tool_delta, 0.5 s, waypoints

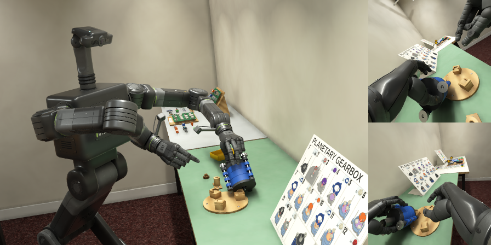R -19 464 1292, 83 56 -1, 15 -23 -96, 10, tips 15 29 125, 15 65 126, 7 44 75, -10 40 66, -22 39 60. L 113 514 1340, 7 86 -51, -18 51 84, 73, tips 15 -3 124, 24 -90 125, 6 -91 125, -10 -40 66, -22 -39 60. Base. Camera 628, -3 24 97, 99 12 0

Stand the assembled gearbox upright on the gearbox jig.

R500500500t500500500i500500500m500500500r500500500l501500500 L500500501500500500499t500500500i499499500m500500500r500500501l500500500 B500500500
